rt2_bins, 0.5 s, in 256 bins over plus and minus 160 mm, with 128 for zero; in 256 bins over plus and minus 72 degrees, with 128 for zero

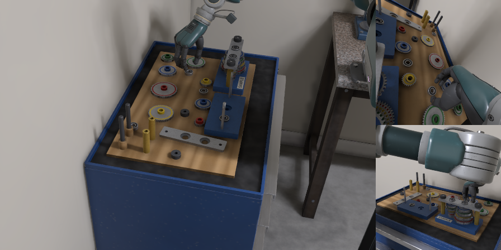R 573 -330 50, 0 -1 -100, 62 78 -1, 35, tips 15 22 124, 24 72 125, 6 72 125, -10 40 66, -21 39 60. Base. Camera 334 950 831, 14 -77 -62, -98 -21 3

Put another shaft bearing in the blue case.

0 130 129 109 128 127 128 183 128 132 128 128 124 128 128 124 128 128 128 128 128 128 128 128 128 128
